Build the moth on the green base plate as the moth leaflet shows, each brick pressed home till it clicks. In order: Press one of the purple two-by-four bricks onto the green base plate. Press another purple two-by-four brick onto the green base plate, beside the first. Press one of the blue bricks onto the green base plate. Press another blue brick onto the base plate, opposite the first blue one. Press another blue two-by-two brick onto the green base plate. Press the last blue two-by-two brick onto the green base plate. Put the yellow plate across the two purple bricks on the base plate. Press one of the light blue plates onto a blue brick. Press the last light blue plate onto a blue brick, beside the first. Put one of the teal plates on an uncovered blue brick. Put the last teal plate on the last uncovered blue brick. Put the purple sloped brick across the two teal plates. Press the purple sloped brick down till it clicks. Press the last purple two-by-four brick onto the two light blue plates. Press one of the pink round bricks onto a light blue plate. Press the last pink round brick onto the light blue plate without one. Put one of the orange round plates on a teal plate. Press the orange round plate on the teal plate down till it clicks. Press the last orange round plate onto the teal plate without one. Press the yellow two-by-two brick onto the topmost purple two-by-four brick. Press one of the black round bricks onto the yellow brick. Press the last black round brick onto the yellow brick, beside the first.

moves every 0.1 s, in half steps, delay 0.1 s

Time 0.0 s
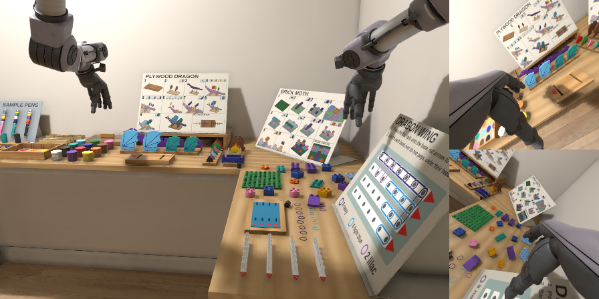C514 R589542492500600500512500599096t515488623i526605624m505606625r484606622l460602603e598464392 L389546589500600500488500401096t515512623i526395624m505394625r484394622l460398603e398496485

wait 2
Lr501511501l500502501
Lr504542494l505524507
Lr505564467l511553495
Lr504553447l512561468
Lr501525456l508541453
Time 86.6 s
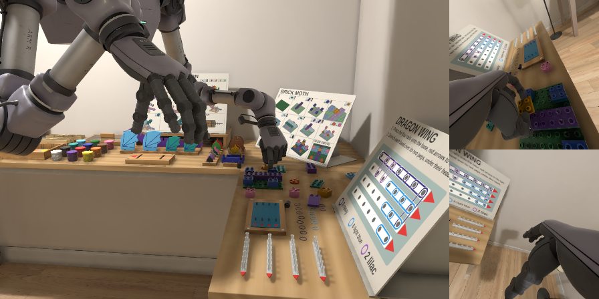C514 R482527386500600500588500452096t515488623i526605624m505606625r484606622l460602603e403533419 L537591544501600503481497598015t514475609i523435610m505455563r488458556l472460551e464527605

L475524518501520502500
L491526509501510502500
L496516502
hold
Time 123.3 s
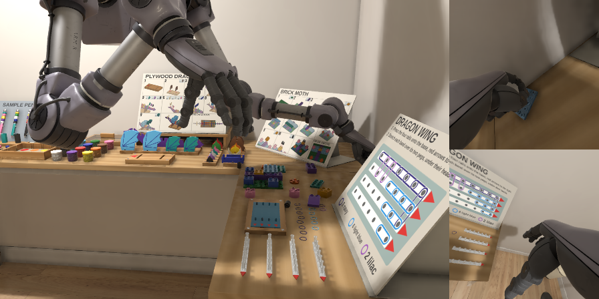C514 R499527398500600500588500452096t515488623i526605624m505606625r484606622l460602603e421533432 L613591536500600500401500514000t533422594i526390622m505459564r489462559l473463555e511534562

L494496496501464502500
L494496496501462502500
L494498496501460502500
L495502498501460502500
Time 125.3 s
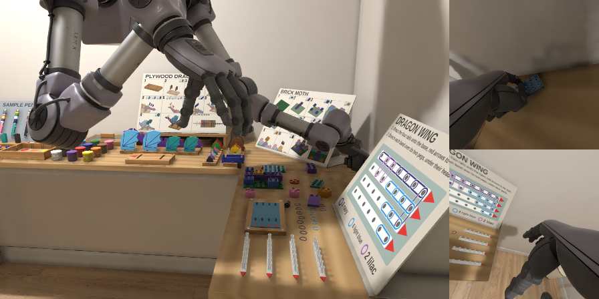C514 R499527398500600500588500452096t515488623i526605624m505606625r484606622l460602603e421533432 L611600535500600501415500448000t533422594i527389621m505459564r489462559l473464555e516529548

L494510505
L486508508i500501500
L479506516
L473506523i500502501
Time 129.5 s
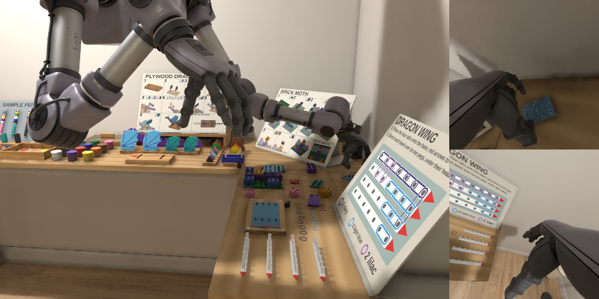C514 R499527398500600500588500452096t515488623i526605624m505606625r484606622l460602603e421533432 L613593548498600500418499443033t515486613i524419618m505457574r489460565l473463559e516531556

L501512502t501495500i500505498m500500498r500500498l500499498
L500508500t500502500i500499498m500500501r500500501l500500501
Lm500500501r500500501l500500501
hold
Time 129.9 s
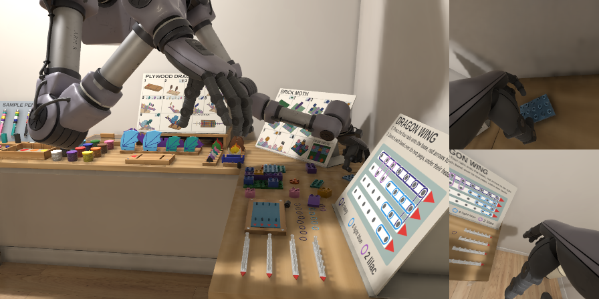C514 R499527398500600500588500452096t515488623i526605624m505606625r484606622l460602603e421533432 L613595548498600500418499443031t516485613i524422615m505456573r489460565l473462559e517530556

Lt500502500i500499500
L500502500
L501518497499500498500
L503534497500500496500
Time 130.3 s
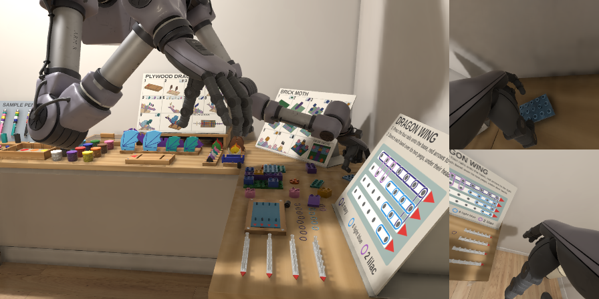C514 R499527398500600500588500452096t515488623i526605624m505606625r484606622l460602603e421533432 L614596548499600500418499443035t515488613i524419615m505456574r489460566l473463560e517530556

L501542497
L499538498
L500524500
L500510500
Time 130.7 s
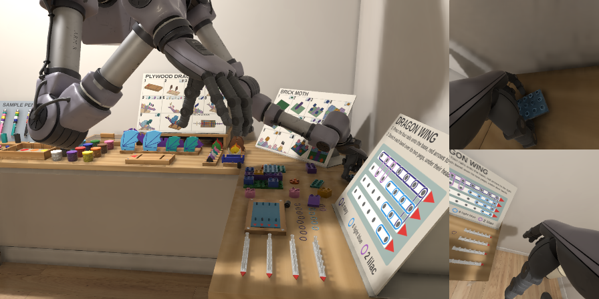C514 R499527398500600500588500452096t515488623i526605624m505606625r484606622l460602603e421533432 L614603547500600500418500443035t515488613i524420614m505456574r489460566l473463560e519529554

hold
Li500499500
Lt500498498i500501498
L497504499t500494496i500504496
L498506501i500505496
L500504500t500495497i500504497
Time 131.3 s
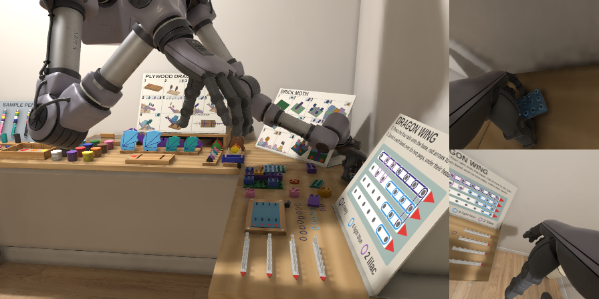C514 R499527398500600500588500452096t515488623i526605624m505606625r484606622l460602603e421533432 L614604547500600500418500443031t515485610i524422611m505456574r489460566l473463560e519529554

L503504501t500497499i500504499
Lt501494499i500502500r500500499l500500499
Lt501487498i499508498m500500497r500500497l500500498
Lt502480495i499515495l500500497
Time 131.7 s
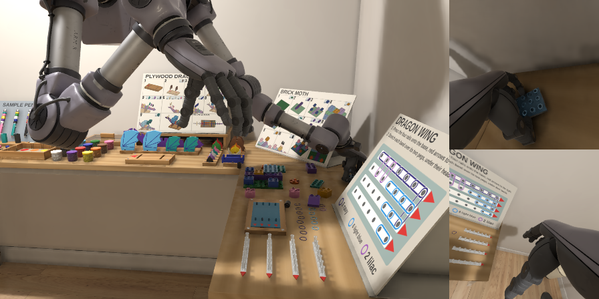C514 R499527398500600500588500452096t515488623i526605624m505606625r484606622l460602603e421533432 L614605547500600500418500443027t515482608i524425610m505456574r489460566l473462559e519528554

L498502501t502480494i499517493m500500497r500500497
Lt503480494i499518493m500500497r500500497l500500498
Lm500500497r500500497l500500498
L498500501m500500497r500500497l500500498
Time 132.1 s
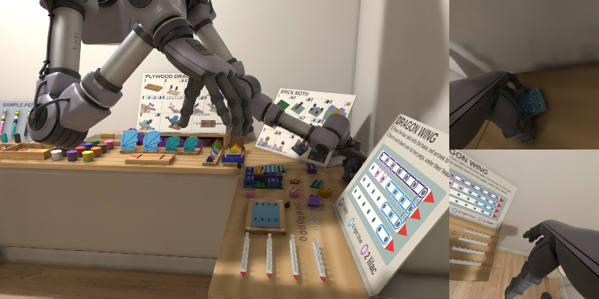C514 R499527398500600500588500452096t515488623i526605624m505606625r484606622l460602603e421533432 L614604547501600500418500443025t515480609i524424610m505456571r489460563l473462557e519528554

L498492501m500500497r500500497l500500498
L498478501
L500466500m500500497r500499497l500499498
L500462500
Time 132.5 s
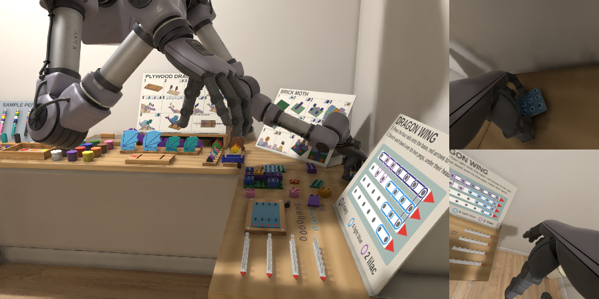C514 R499527398500600500588500452096t515488623i526605624m505606625r484606622l460602603e421533432 L614602547500600500418500443025t515480609i524425610m505456567r489460559l473462554e517530555

L500476500m500500497l500499498
L500490500m500499498r500499499l500499498
hold
hold
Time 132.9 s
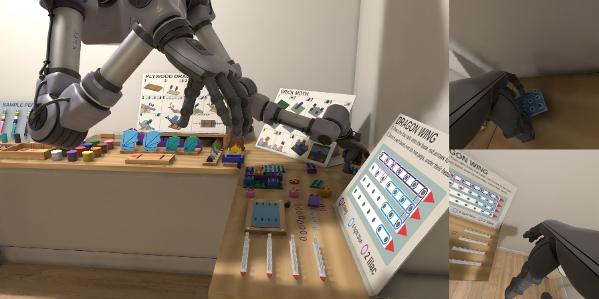C514 R499527398500600500588500452096t515488623i526605624m505606625r484606622l460602603e421533432 L614597547500600500418500443025t515480609i524425610m505456564r488459557l473461552e517530555

Lm500500499r500498499l500499499 B497497500
B489488500
B479476501
B469465501
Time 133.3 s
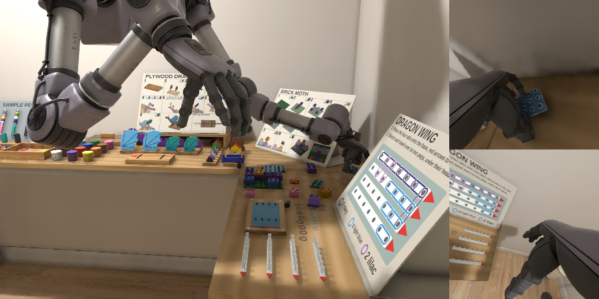C514 R496527397500600500588500452096t515488623i526605624m505606625r484606622l460602603e415533430 L611597547501600500418500443025t515480609i524425610m505455563r488457555l472460551e511530554

B463459501
B462459500
B467463501
B475471501
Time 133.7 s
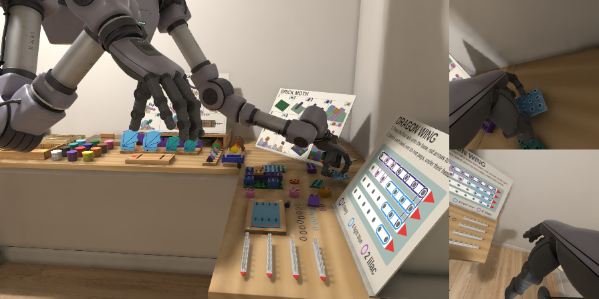C514 R474527390500600500588500452096t515488623i526605624m505606625r484606622l460602603e394533423 L589598539500600500418500442025t515480609i524425610m505455562r488457555l472460551e490530546

B486484501
hold
hold
hold
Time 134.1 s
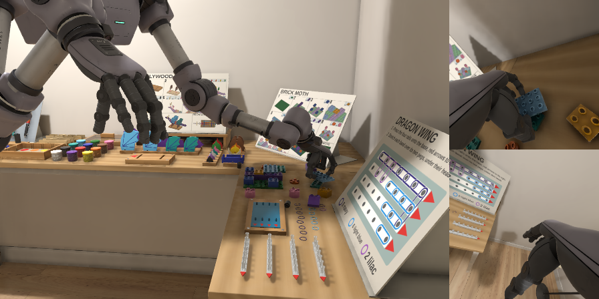C514 R467527387500600500588500452096t515488623i526605624m505606625r484606622l460602603e389533421 L581598537500600500418500442025t515480609i524425610m505455562r488457555l472460551e484530544

hold
hold
hold
hold
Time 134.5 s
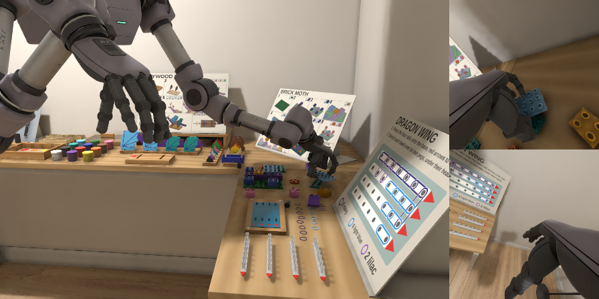C514 R468527387500600500588500452096t515488623i526605624m505606625r484606622l460602603e389533421 L582597537500600500418500442025t515480609i524425610m505455562r488457555l472460551e485530545

L491486500500502500500
L478472499500506500500
L452472502501516502500
L428482502499526503500
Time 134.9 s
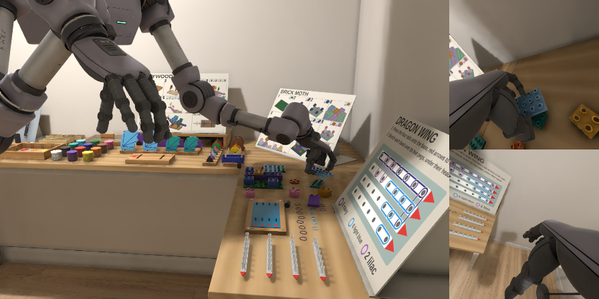C514 R468527387500600500588500452096t515488623i526605624m505606625r484606622l460602603e389533421 L577593537500600500415500447025t515480609i524425610m505455562r488457555l472460551e478534548

L413490502500534504500
L404492502500538504500
L406494501500538504500
L404496502499538503500
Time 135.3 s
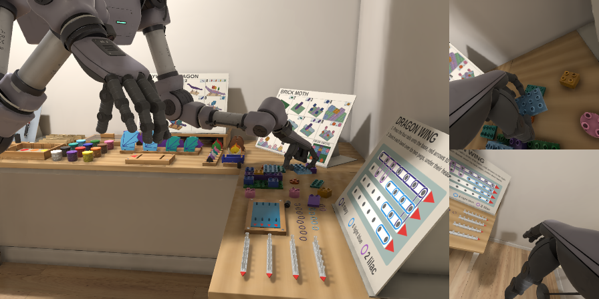C514 R468527387500600500588500452096t515488623i526605624m505606625r484606622l460602603e389533421 L558591537498600500405498469025t515480609i524425610m505455562r488457555l472460551e459541557

L413502502499536503500
L421508500497532503500
L447518500497522503500
L470526501499512503500
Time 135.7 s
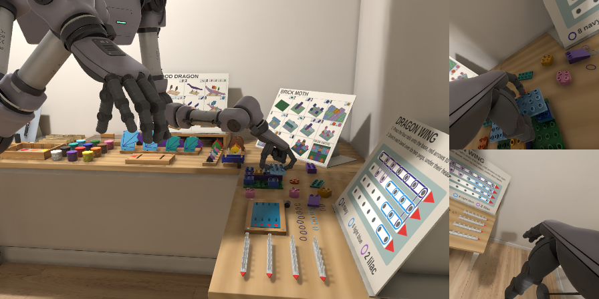C514 R467527387500600500588500452096t515488623i526605624m505606625r484606622l460602603e389533421 L543592538496600500400496491025t515480609i524425610m505455562r488457555l472460551e443542563

L489520500
hold
hold
hold
L499504503494502492500
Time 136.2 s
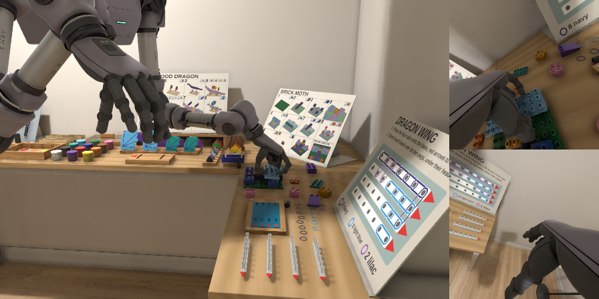C514 R468527387500600500588500452096t515488623i526605624m505606625r484606622l460602603e389533421 L541595538496600500400496493025t515480609i524425610m505455562r488457555l472460551e442542564

L495506504489504485500
L494510507
L497508503
L500506500499500498500
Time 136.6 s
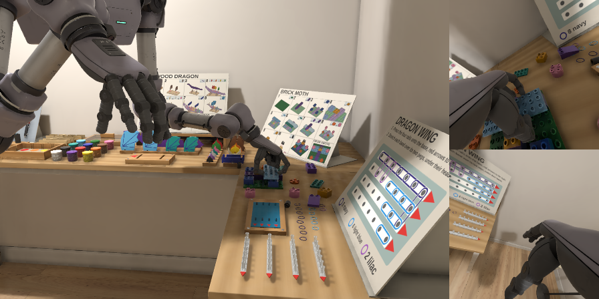C514 R467528387500600500588500452096t515488623i526605624m505606625r484606622l460602603e389533421 L541596538502600495400502495025t515480609i524425610m505455562r488457555l472460551e439541567

L498504501
L499504503
L500506500
L498506501
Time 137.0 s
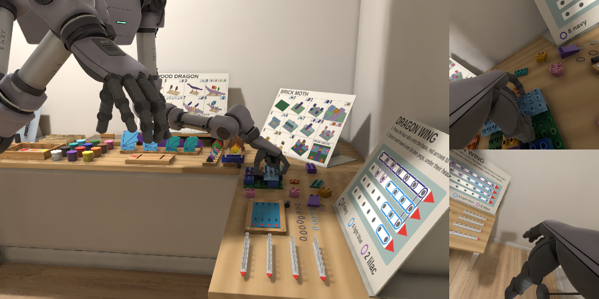C514 R468527387500600500588500452096t515488623i526605624m505606625r484606622l460602603e389533421 L541597538503600495400503495025t515480609i524424610m505455562r488457555l472460551e439541567

L498506501
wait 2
L498502501
L498498501
hold
L498498501502500499500
L498500501
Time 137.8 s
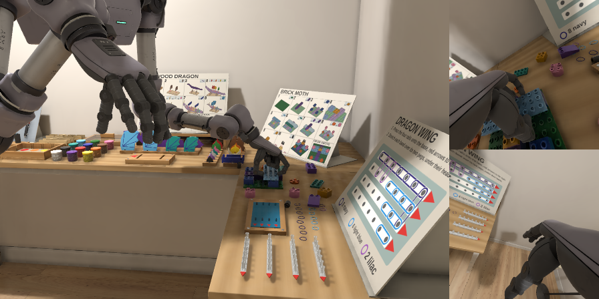C514 R467527387500600500588500452096t515488623i526605624m505606625r484606622l460602603e389533421 L540597539503600495400502495025t515480609i524424610m505455562r488457555l472460551e438541567

L497504499
L500504500
L500504500
hold
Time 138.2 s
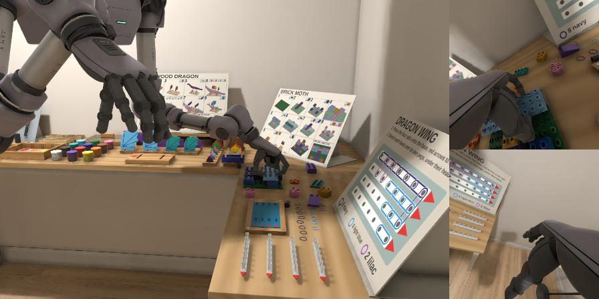C514 R468527387500600500588500452096t515488623i526605624m505606625r484606622l460602603e389533421 L540597539503600496400503495025t515480609i524424610m505455562r488457555l472460551e438541567

hold
L500508500t504476491i498522489
L500512500499500503500t504475491i498523489
L498516501500500504500
L497520499
L496522500500500504500t504474490
L496524500
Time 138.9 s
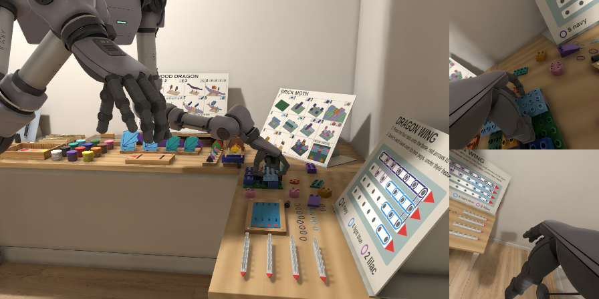C514 R468527387500600500588500452096t515488623i526605624m505606625r484606622l460602603e389533421 L541598539502600496400502495026t515481609i523425609m505455562r488457555l472460551e439541567

L494526501501500506500
L491530500
Lt503473492i498521492
hold
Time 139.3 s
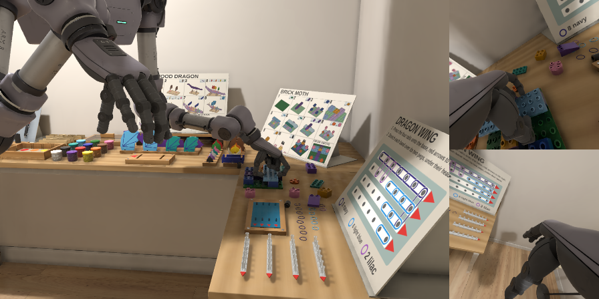C514 R468528387500600500588500452096t515488623i526605624m505606625r484606622l460602603e389533421 L541598539500600495400500495026t514482607i523426608m505455562r488457555l472460551e440541567

hold
L496514500t502486498i499511497
L500502500t501500500i500501500
L500498500502500499500t501501500i500499500
L498498501501500493500t501501499
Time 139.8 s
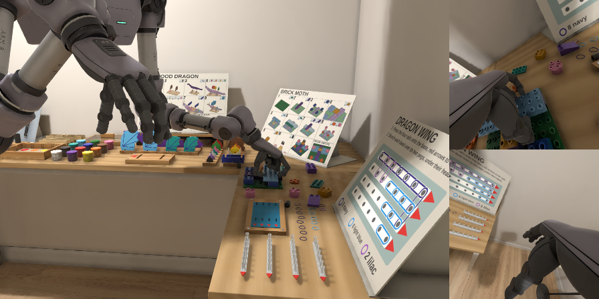C514 R468527387500600500588500452096t515488623i526605624m505606625r484606622l460602603e389533421 L541598539500600496400500494027t514482607i523425608m505455562r488457555l472460551e440541567

L497500499500500491500t500502499
L497500499500500491500t500502500i500498501
Lt499506504i500495507m500500501
Lt500508507i500493509m500501505r500502504l500501504
